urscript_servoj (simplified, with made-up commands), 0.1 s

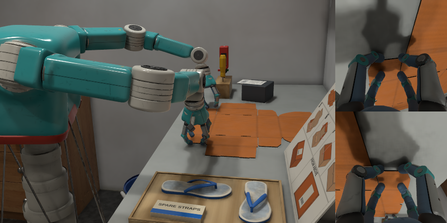R joints 79 38 -76 90 82 -64 -48, 511 -64 18, 11 28 -95, -45 87 20, 39, tips 0 -26 123, 26 0 123, 0 27 123, -27 0 123. L joints 83 49 -89 56 113 -58 -136, 639 285 19, 16 -27 -95, 89 45 2, 39, tips 0 27 123, 25 0 123, 0 -26 123, -26 0 123. Torso joints 309. Base. Camera 310 -1129 447, 10 95 -30, 99 -11 -4
right: servoj([1.3755, 0.6683, -1.3281, 1.5733, 1.4259, -1.1256, -0.8414])
right: rq_move(175)
right: set_thumb([0.000, -0.026, 0.123])
right: set_index([0.026, 0.000, 0.123])
right: set_middle([0.000, 0.027, 0.123])
right: set_ring([-0.027, 0.000, 0.123])
left: servoj([1.4479, 0.8579, -1.5561, 0.9829, 1.9776, -1.0208, -2.3748])
left: rq_move(175)
left: set_thumb([0.000, 0.027, 0.123])
left: set_index([0.025, 0.000, 0.123])
left: set_middle([0.000, -0.026, 0.123])
left: set_ring([-0.026, 0.000, 0.123])
set_torso([0.309])
set_base([0.000, 0.000, 0.0000])

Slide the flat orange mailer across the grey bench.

right: servoj([1.3768, 0.6399, -1.3288, 1.5435, 1.4269, -1.1235, -0.8453])
right: rq_move(171)
right: set_thumb([0.000, -0.027, 0.124])
right: set_middle([0.000, 0.026, 0.123])
right: set_ring([-0.026, 0.000, 0.123])
left: servoj([1.4504, 0.8597, -1.5598, 1.0164, 1.9661, -1.0089, -2.3422])
left: set_thumb([0.000, 0.026, 0.123])
left: set_index([0.028, 0.000, 0.124])
left: set_middle([0.000, -0.027, 0.123])
left: set_ring([-0.027, 0.000, 0.123])
set_base([0.000, 0.000, 0.0005])
